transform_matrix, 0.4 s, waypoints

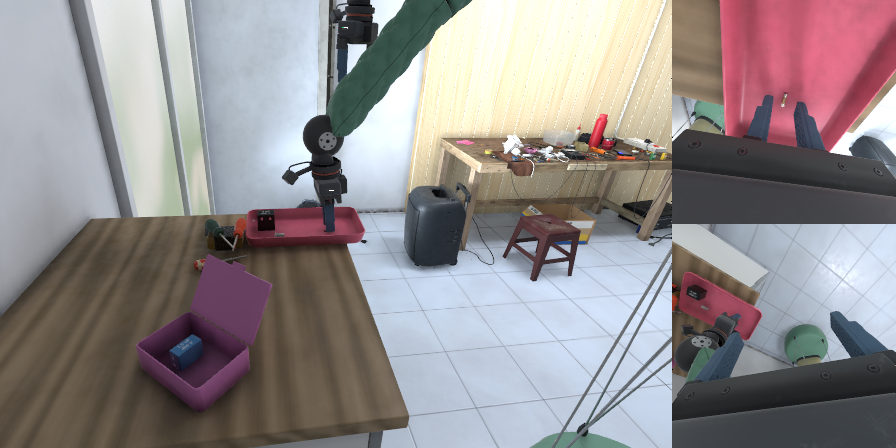R 903 69 335, 0 0 -100, 0 -100 0, 110. L 821 275 26, -6 -6 -100, 73 -69 0, 28. Camera 350 925 434, 51 -73 -45, -81 -59 4
right matrix: 1.000 0.000 -0.001 0.903 0.000 -1.000 -0.001 0.069 -0.001 0.001 -1.000 0.335; gripper: 0.110
left matrix: 0.685 0.726 -0.063 0.821 0.723 -0.688 -0.061 0.275 -0.088 -0.004 -0.996 0.026; gripper: 0.028

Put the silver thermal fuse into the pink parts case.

right matrix: 1.000 0.001 -0.001 0.903 0.001 -1.000 0.000 0.069 -0.001 0.000 -1.000 0.335
left matrix: 0.685 0.726 -0.063 0.821 0.723 -0.688 -0.061 0.277 -0.087 -0.004 -0.996 0.026
